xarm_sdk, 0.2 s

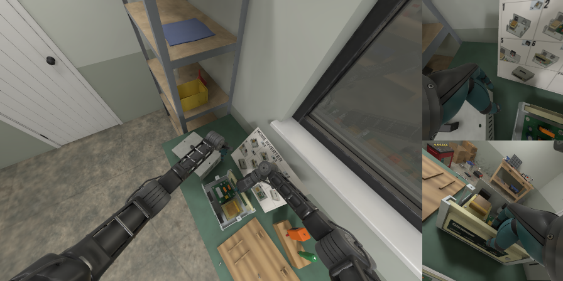R 435 -120 99, -1 9 -100, -60 79 8, 15, tips 13 30 124, 20 60 125, 5 61 124, -10 43 56. L 595 6 160, -36 -15 -92, -93 16 34, 26, tips 15 -18 124, 15 -76 125, 6 -43 74, -10 -40 66. Base. Head 11 59. Camera 227 13 946, 51 10 -86, 20 -98 0
right.set_servo_cartesian([434.8, -120.5, 99.1, 175.6, 2.9, -142.9])
right.set_gripper_position(135)
right.move_thumb(12.8, 30.4, 124.3)
right.move_index(20.1, 60.4, 125.1)
right.move_middle(5.5, 61.0, 124.4)
right.move_ring(-10.0, 42.9, 55.9)
left.set_servo_cartesian([595.1, 5.8, 159.8, 159.7, -11.2, -95.9])
left.set_gripper_position(232)
left.move_thumb(14.8, -18.3, 124.4)
left.move_index(15.3, -75.5, 125.2)
left.move_middle(6.1, -43.4, 74.2)
left.move_ring(-9.9, -40.2, 66.2)
base.move(0.0, 0.0, 0.0)
head.move(11.4, 58.9)

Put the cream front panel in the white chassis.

right.set_servo_cartesian([435.0, -121.5, 100.1, 175.6, 2.9, -142.9])
right.set_gripper_position(165)
right.move_thumb(12.8, 27.8, 124.3)
right.move_index(19.0, 63.5, 125.1)
right.move_middle(5.4, 64.0, 124.4)
right.move_ring(-10.0, 42.1, 56.4)
left.set_servo_cartesian([595.2, 5.7, 159.9, 159.7, -11.2, -95.9])
left.set_gripper_position(233)
left.move_thumb(14.7, -18.1, 124.4)
left.move_index(14.8, -75.0, 125.2)
left.move_middle(6.0, -43.2, 74.5)
left.move_ring(-9.9, -39.5, 66.2)
head.move(11.5, 58.9)
